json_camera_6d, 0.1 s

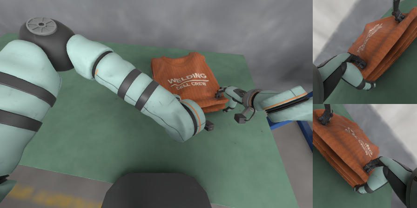R 256 -3 468, -2 44 90, -21 -88 43, 50, tips 12 10 105, 18 73 105, 3 73 105. L 63 24 450, 0 44 90, 3 90 -44, 50, tips 12 -10 104, 18 -72 105, 3 -73 105. Base. Head 0 45. Camera 471, 0 -53 -85
{"right": {"position": [0.256, -0.003, 0.468], "rotation": [-0.978, 0.177, -0.106, -0.206, -0.880, 0.428], "gripper": 0.050, "thumb": [0.012, 0.010, 0.105], "index": [0.018, 0.073, 0.105], "middle": [0.003, 0.073, 0.105]}, "left": {"position": [0.063, 0.024, 0.450], "rotation": [1.000, -0.027, 0.013, 0.030, 0.897, -0.441], "gripper": 0.050, "thumb": [0.012, -0.010, 0.104], "index": [0.018, -0.072, 0.105], "middle": [0.003, -0.073, 0.105]}, "base": [0.000, 0.000, 0.000], "head": [0.001, 0.786]}

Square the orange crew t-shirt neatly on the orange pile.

{"right": {"position": [0.256, -0.004, 0.467], "rotation": [-0.978, 0.177, -0.107, -0.206, -0.880, 0.429], "gripper": 0.048, "thumb": [0.012, 0.010, 0.105], "index": [0.018, 0.070, 0.106], "middle": [0.003, 0.071, 0.106]}, "left": {"position": [0.064, 0.023, 0.449], "rotation": [1.000, -0.027, 0.013, 0.030, 0.896, -0.442], "gripper": 0.048, "thumb": [0.012, -0.010, 0.104], "index": [0.018, -0.071, 0.105], "middle": [0.003, -0.071, 0.105]}, "base": [0.000, 0.000, 0.000], "head": [0.001, 0.784]}
